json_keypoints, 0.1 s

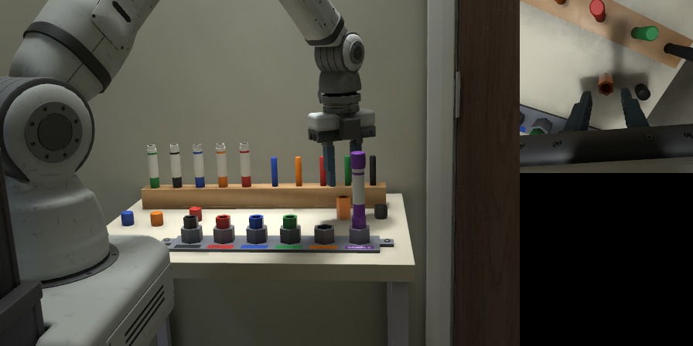R 532 -329 78, 0 0 -100, 46 -89 0, 37. Base. Camera -590 -374 353, 96 17 -23, 16 -99 -5
{"arm": {"points": [532.2, -328.9, 197.8, 518.7, -303.7, 77.7, 544.9, -354.8, 77.8]}, "base": [0.0, 0.0, 0.000]}

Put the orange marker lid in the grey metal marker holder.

{"arm": {"points": [532.3, -328.8, 190.6, 518.8, -303.7, 70.5, 544.9, -354.8, 70.6]}}
